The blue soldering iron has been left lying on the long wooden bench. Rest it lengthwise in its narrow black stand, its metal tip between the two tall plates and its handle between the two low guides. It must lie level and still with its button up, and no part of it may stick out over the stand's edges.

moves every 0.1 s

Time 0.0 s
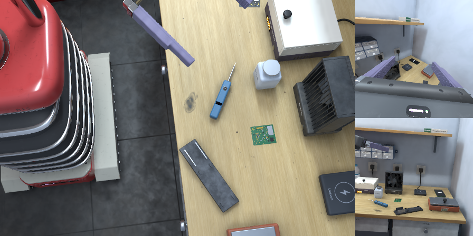C574 R520634328572526436433505426128

R500499500500500500460
R502506500502501501460
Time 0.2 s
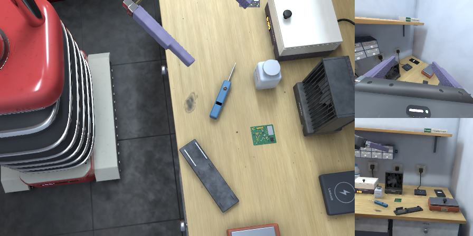C574 R520634328572526436433505426128

R505518501506503502460
R509530502510507503500
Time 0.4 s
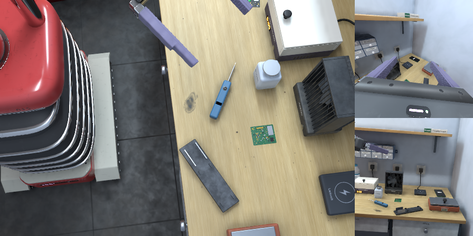C574 R521637328571529435431507428118

R511538502513510504460
R511542502514512504460
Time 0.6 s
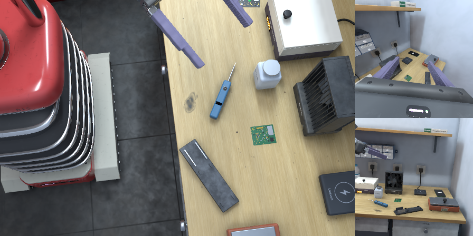C574 R523647328563539433424513436096

R511542503515512504460
R511542504514513505460
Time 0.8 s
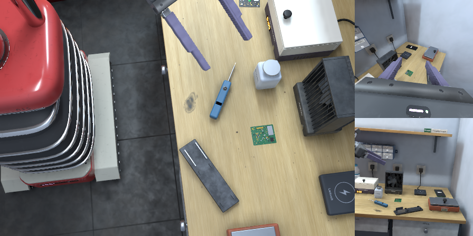C574 R526656329556548432418517445078

R511542504514514505468
R510542505513514505500
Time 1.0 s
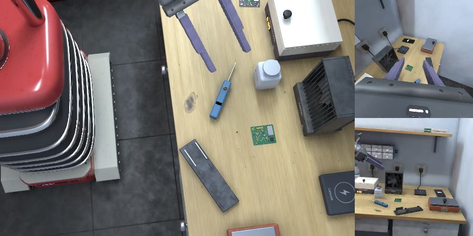C574 R528666330547556432412518455060

R509541505511515505500
R509542505510516505500
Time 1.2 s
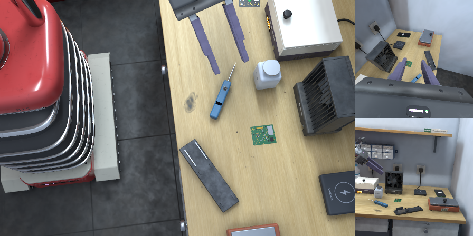C574 R529672331539562432409518464050

R508542506509517505500
R507541505508517505500
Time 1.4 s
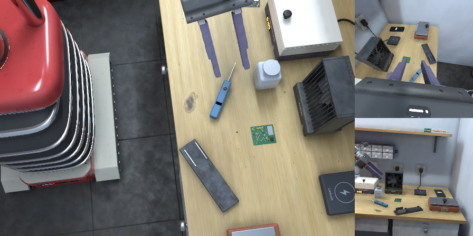C574 R531683332526569432403516480050

R506541505508517505500
R505542504508517504500
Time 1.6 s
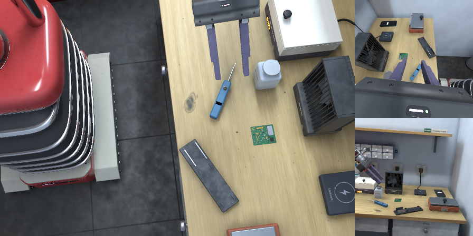C574 R532690333517572433402514490050

R504542504509517504500
R502542501509517504500
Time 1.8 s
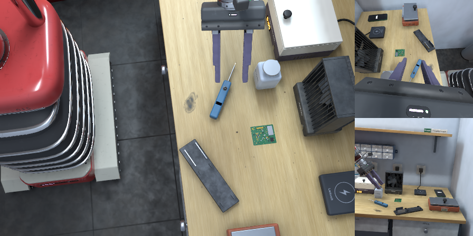C574 R533701334504578437401510507050

R499542499509516504500
R496541498509516504500
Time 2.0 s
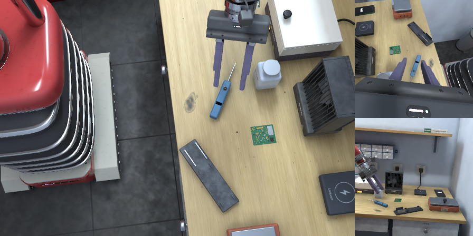C574 R533710334495581442402507519050

R494537497510516503500
R495530498508514502500
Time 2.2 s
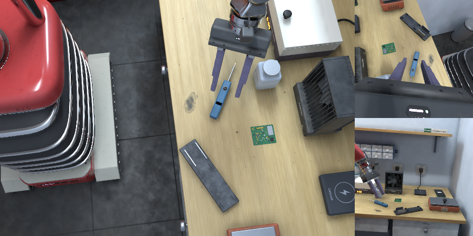C574 R531718333486585449405503531050

R496520499506511502500
R498511500503506501500
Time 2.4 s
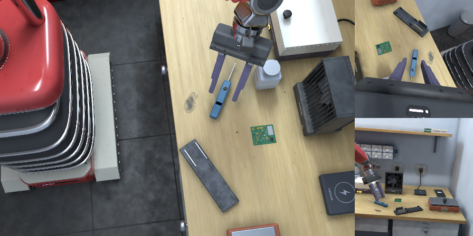C574 R531722333481586453407500537050

hold
R500500500501501500500
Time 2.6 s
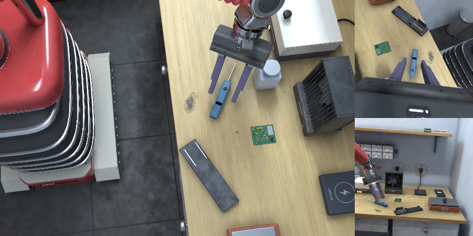C574 R531722333481586453407500538050

R500499500
R500499500500500500500
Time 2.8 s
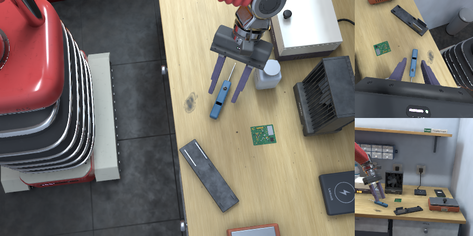C574 R531723333481587454408500539050

hold
R499502499
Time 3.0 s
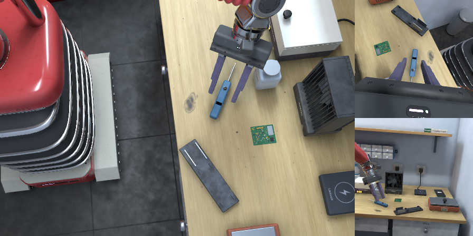C574 R531723333481587454408500538050

R498507497
R498511496
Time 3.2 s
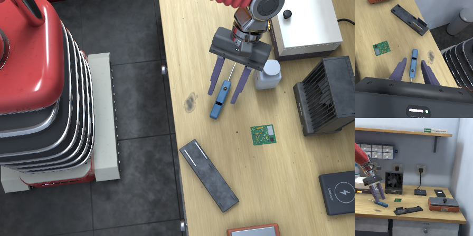C574 R530725332481587454408500538050

R498512497500500500460
R498511498500500500460
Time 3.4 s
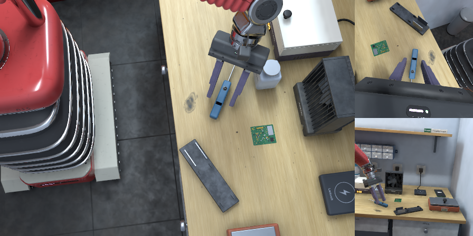C574 R530727331481587454408500538050

R499510498500500500460
R499506499
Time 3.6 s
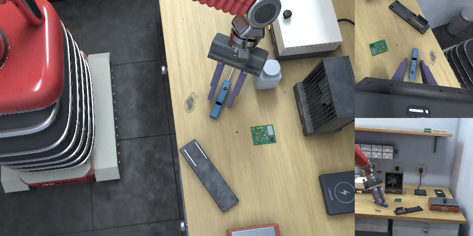C574 R530730331481587454408500538037

R500502500500500500460
R500499500500500500467
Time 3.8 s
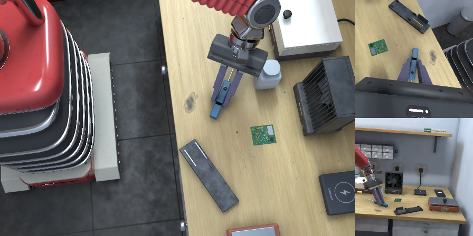C574 R530730331481587454408500538022

R500499500
hold
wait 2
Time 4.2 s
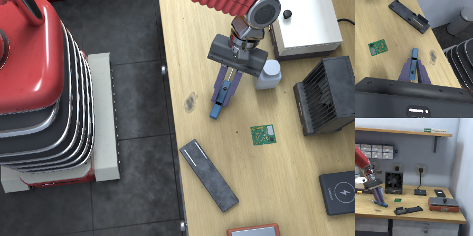C574 R530730331481587454408500538021

hold
hold
R500498500
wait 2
R500497500
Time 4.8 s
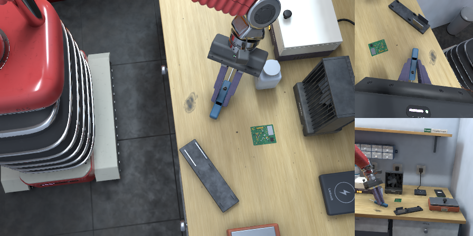C574 R530730331481587454408500538021

R500490500
R500480500500498500500
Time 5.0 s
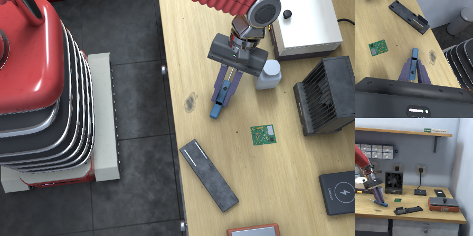C574 R530728331481587454408500538021

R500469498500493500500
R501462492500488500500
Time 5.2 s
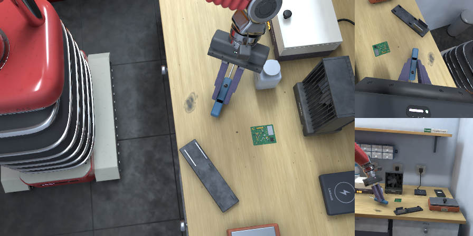C574 R530723331483587453406500534021

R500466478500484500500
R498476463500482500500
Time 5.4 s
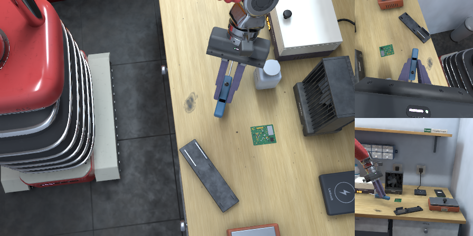C574 R530715327488587452403500524021

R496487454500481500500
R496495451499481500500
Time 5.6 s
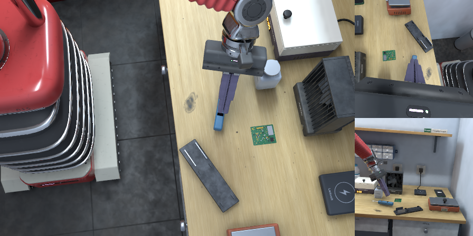C574 R529712317495587451401500510000

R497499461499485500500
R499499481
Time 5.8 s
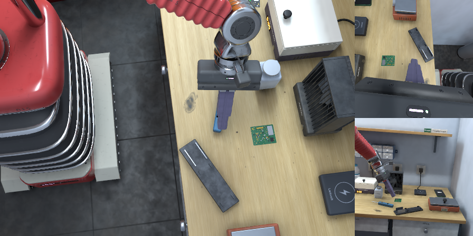C574 R529712310500587450400500500000

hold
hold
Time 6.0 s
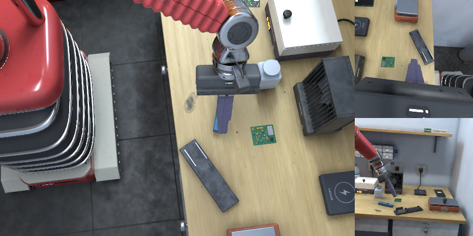C574 R529712307502587450400500497000

R501501511500502500540
R503504523500504500540
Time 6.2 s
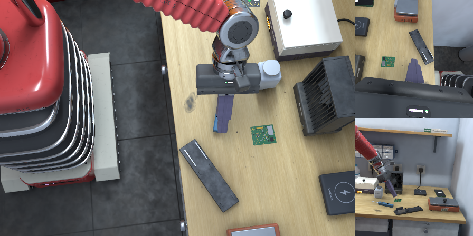C574 R529712309501587450400500498000

R504506532500507500540
R504507533500510500540
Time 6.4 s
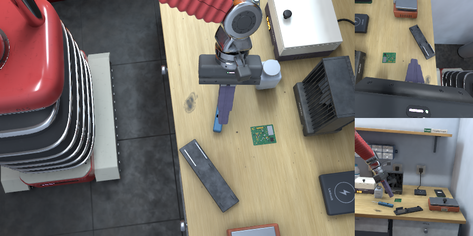C574 R530714315499587450400500502003

R503512529500511500540
R501519522501511500538
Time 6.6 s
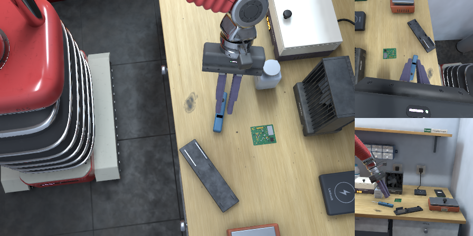C574 R530716322495586450401500510021

R500519511501508500500
R499515502500506500500
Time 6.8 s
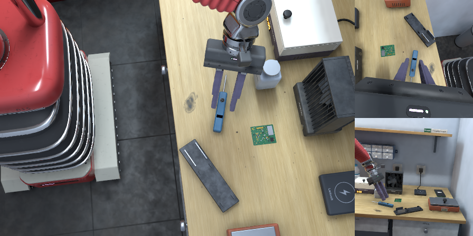C574 R530720324492587451401500516035

R499508499
R500503499
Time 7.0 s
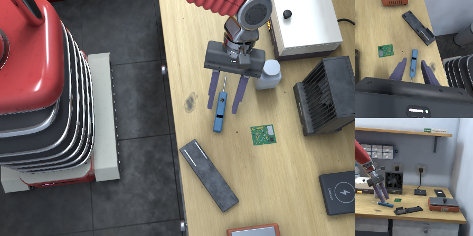C574 R530723324490587451402500520050

hold
hold
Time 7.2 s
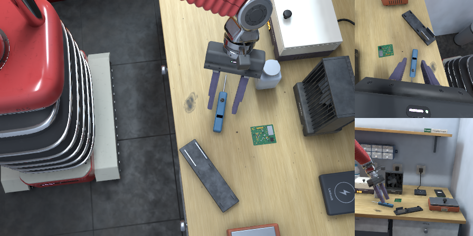C574 R530723324490587451402500519050

R499504499
R498509498501499500500
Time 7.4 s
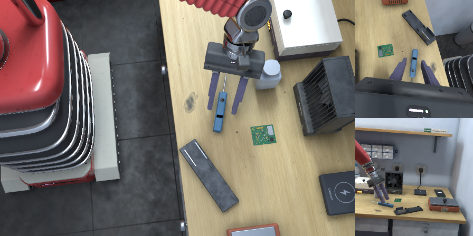C574 R530724324490587451402500519050

R498512497
R499511497500499500460
